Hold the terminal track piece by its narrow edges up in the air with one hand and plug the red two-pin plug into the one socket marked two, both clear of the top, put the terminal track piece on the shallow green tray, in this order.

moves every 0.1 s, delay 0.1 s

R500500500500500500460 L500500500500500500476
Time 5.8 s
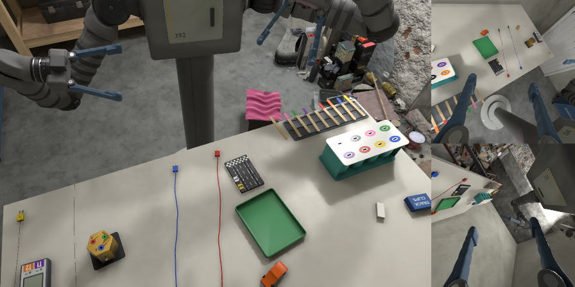C553 R441629409597516516491463593124e370687446 L545619413464576446407476529124e627629462

R502502499502501502460 L499502498500499500500
R505504497504503506460 L498506495501498499500
R511508494507506511500 L495512489502496498500
R517512491510508516500 L493519483503494497500
R522516489512509518460 L490524480503493497500
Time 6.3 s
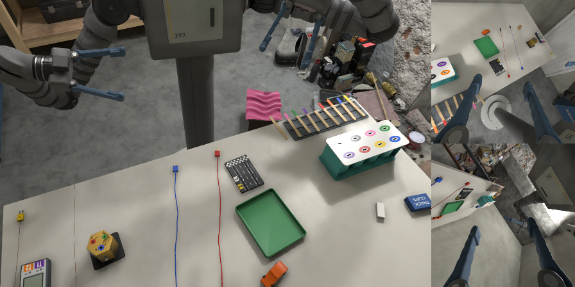C553 R443631408596523513497458591101e369686445 L545622411466577446406477526100e626628461

R524518488513510520460 L489527478504493497500
R524519488513511520460 L487528478503492497500
R524519488513511520460e493475474 L487529478503492497500
R523520488513511520460e497475471 L486529479503492497500
R523520488513511520485 L486530480503492497500
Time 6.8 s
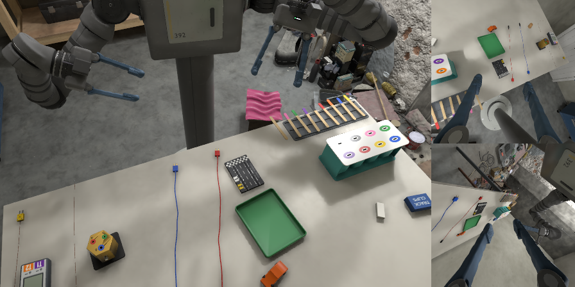C553 R453638403588546508522445581044e364676437 L540632402475581447403480515100e622629453

R523520489513511520500 L486530481504492497500
R523520489513511520500 L485530482504493497500
R523521489513511520500 L485530482503493497500
R523521489513511520500 L485531482503493497500e485501481
R522521490513511520500 L485531483503492497500e487497482
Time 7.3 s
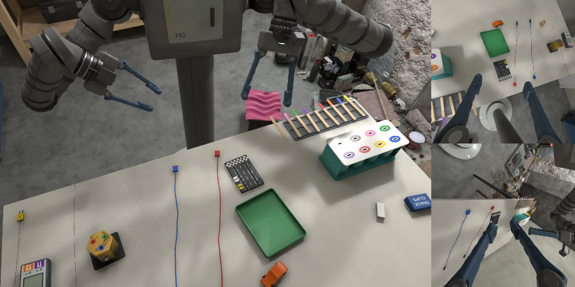C553 R463647399572569507550442564034e367663421 L534646394485585450401484503100e615630443

R522522490513511521500 L486531483503492497500e487494483
R521522491513510521500 L486532484503492497500e487493484
R521522492513510520500 L486533485503493497500e486493484
R520523492512510520500 L487533485503493498500e486493484
R520524492512511520500 L487533486504493498500e485493483
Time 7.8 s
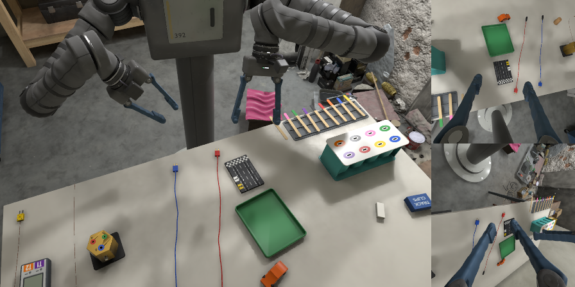C553 R472655395551585513573449545034e378654407 L528658388494588453401488492100e609628436

R519524493512511520500 L488533486504492498500e484494483
R519525494513511520500 L488534487504492497500e483494483
R517526495513510520500 L489535488503492497500e482495483
R516527496513510521500 L490535488503493497500e483495484
R514528498513510521500e531483482 L492536489503493497500e483496485
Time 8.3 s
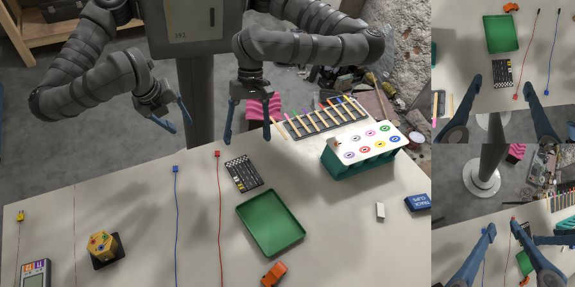C553 R479664393531593522589464527034e389649399 L524671383501590457402493481100e604626430

R512529499513510520500e530484485 L493536490503493497500e483496486
R509528501512510520500 L495535491504492497500e484496487
R506527502512510520500e526486489 L497532493504492497500e485495488
R503522503511510519500e523486490 L499527494503493498500e487494490
R501516503510509516500 L500520496503494498500e490493492
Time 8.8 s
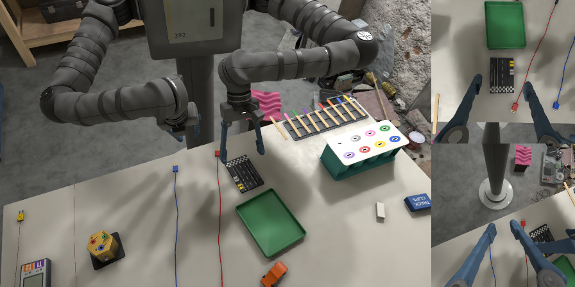C553 R483676393506592538599490509034e402642392 L522686379510592463405498470100e596623423

R500510502507506512500 L501512498e493494495
L501506499501498499500
R500502501502502503500 L501503500
hold
hold
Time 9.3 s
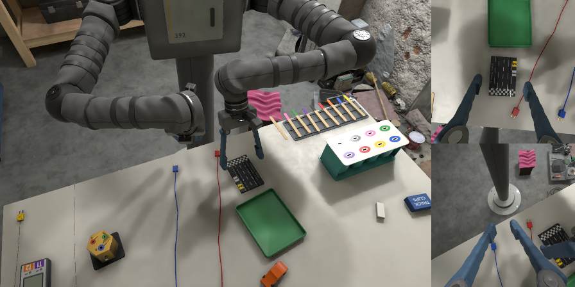C553 R483679394499590544600500503034e406640391 L522689378513593465406500467100e594622422

R500500500500500500500
hold
L500505498
L501513495
L502519493
L502521493e499504499
L502518495e499500499
